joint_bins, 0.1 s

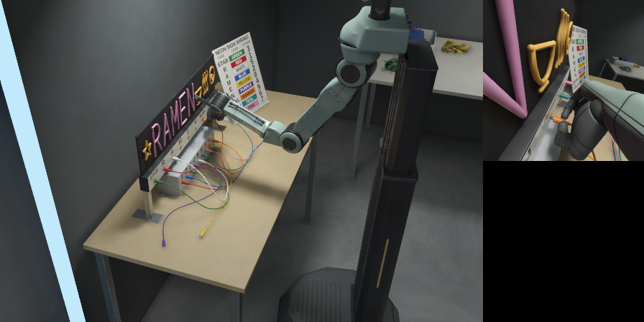R joints 21 25 83 -36 -79 89, 670 -346 1008, 42 -14 -90, -24 -97 4, 0, tips 23 41 128, 25 66 131, 8 54 77, -13 51 69. Torso joints 774. Base. Camera 230 1709 2305, 11 -80 -59, -99 -14 0

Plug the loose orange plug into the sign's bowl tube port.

128 128 128 128 128 128 0 128 130 126 129 126 126 128 128 128 128 128 128 128 128 128 128
